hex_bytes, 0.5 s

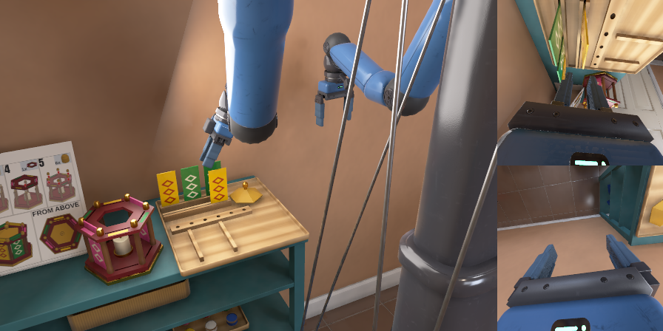R 247 432 1179, 0 100 0, -91 0 -42, 94. L -143 478 1011, -47 87 -18, 31 -3 -95, 30. Base. Camera 1450, -2 44 90, 100 5 0

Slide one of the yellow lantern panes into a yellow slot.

8008008008008008000008F277878A7997EE764AF6800800800
